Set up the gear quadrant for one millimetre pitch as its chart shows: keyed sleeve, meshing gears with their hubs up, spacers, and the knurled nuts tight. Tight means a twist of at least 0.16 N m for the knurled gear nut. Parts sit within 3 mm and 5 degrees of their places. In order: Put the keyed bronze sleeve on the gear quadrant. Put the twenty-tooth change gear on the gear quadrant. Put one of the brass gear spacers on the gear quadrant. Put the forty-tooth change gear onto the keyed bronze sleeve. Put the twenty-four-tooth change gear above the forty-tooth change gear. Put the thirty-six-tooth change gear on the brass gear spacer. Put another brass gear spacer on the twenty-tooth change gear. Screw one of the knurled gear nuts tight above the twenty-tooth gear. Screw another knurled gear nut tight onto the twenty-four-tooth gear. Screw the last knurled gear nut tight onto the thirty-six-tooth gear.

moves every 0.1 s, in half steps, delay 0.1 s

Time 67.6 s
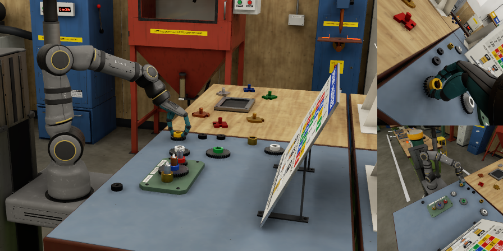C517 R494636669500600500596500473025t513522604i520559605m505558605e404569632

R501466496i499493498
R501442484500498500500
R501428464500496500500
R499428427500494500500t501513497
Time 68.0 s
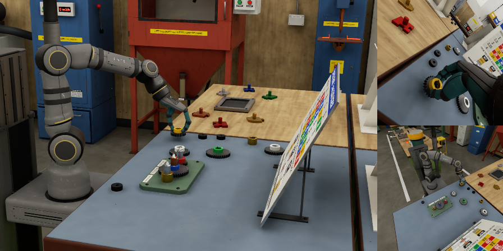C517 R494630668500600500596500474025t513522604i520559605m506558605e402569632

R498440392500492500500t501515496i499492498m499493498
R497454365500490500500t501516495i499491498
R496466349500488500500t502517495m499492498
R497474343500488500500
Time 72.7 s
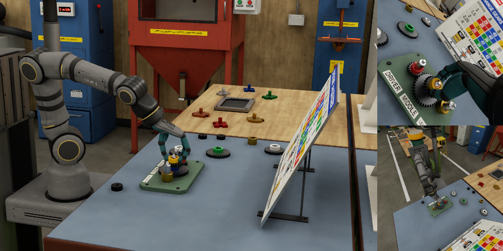C517 R492627585500600500600500497024t513522604i520559605m506558604e396571618

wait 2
Rm499493498
Rt501508498i499496499m500496499
R500502500t500499500i500501500m501500500
R500504500m500501500
Rt500499500i500502500m500502500
Rt500498500i500502500m500502500
Rt500496500i500503500m500503500
Rt500491500i500507500m500506500
Rt500490500i500508500
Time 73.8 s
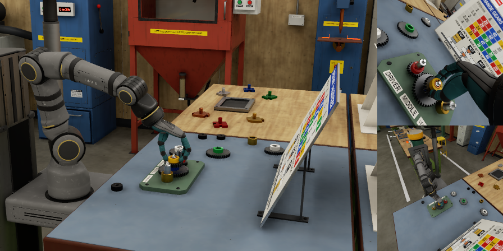C517 R492627585501600500600499497030t513519604i520562605m506562605e396571618

Rt500491500i500508500
Rt500497500i500504500
Rt500501500i500499500m499503501
R502500500t500501500i500498500m499504501
R502486500502500502500t500499500i500499500m499506501
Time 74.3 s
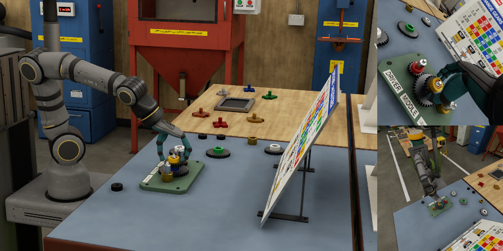C517 R492627585501600500600499497043t513511604i520569605m506565604e396571618

R502464498m499506501
R514446515m500503500
R532436538500502500500m500499500
R556448571500504500500m501498500
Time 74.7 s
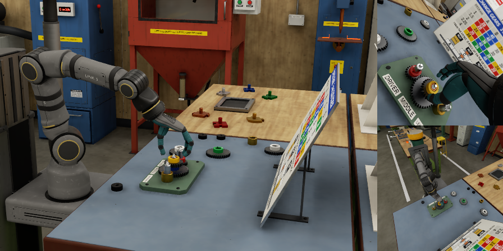C517 R493621586500600500600500497047t513510604i520568605m505570605e396571618

R576470597500506500500
R590492616500506500500
R595508625500506500500
R593516625502506500500
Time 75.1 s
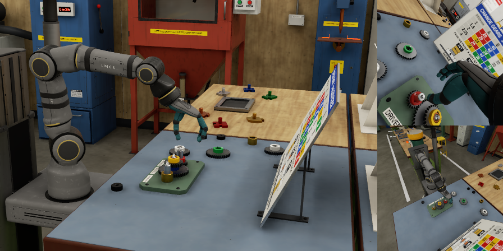C517 R504616602499600500600501494046t513510604i520568605m506569605e402569621

R590522618
R576528604502504498500
R564534585500504498500
R544536559
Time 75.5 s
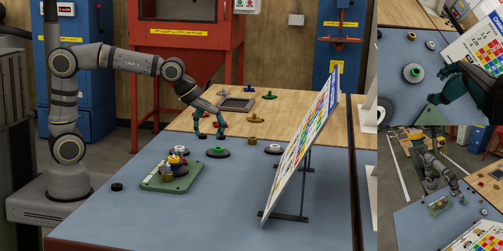C517 R518620620499600500600501491046t513510604i520568605m506569605e413568626

R528536536
R515530517
R507522507
R502514502
